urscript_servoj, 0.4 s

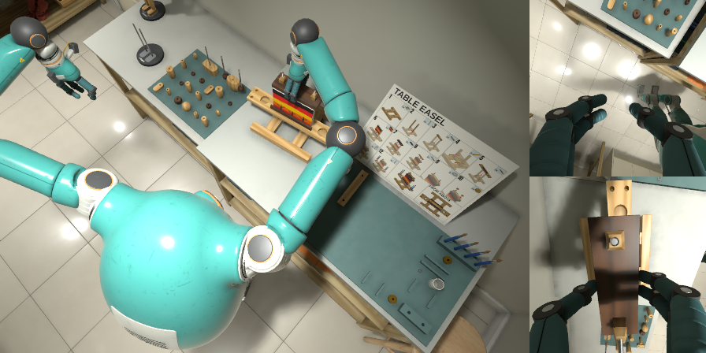R joints 122 51 -79 65 -77 99 57, 606 -160 232, 0 -1 -100, -97 25 0, 51, tips 0 -35 145, 12 34 147, -12 34 147. L joints 81 121 -37 110 -59 104 -67, 341 441 302, 0 0 -100, 0 -100 0, 30, tips 0 25 146, 12 -23 147, -12 -23 147. Torso joints 417. Base. Camera -25 -278 1102, 33 13 -93, 32 -95 -2
servoj([2.1237, 0.8827, -1.3725, 1.1394, -1.3434, 1.7250, 0.9955]) # right
rq_move(151) # right
set_thumb([0.000, -0.035, 0.145]) # right
set_index([0.012, 0.034, 0.147]) # right
set_middle([-0.012, 0.034, 0.147]) # right
servoj([1.4212, 2.1071, -0.6427, 1.9245, -1.0297, 1.8157, -1.1623]) # left
rq_move(193) # left
set_thumb([0.000, 0.025, 0.146]) # left
set_index([0.012, -0.023, 0.147]) # left
set_middle([-0.012, -0.023, 0.147]) # left
set_torso([0.417])
set_base([0.000, 0.000, 0.0000])

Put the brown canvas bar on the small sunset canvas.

rq_move(125) # right
set_thumb([0.000, -0.043, 0.145]) # right
set_index([0.012, 0.041, 0.147]) # right
set_middle([-0.012, 0.042, 0.147]) # right
rq_move(194) # left
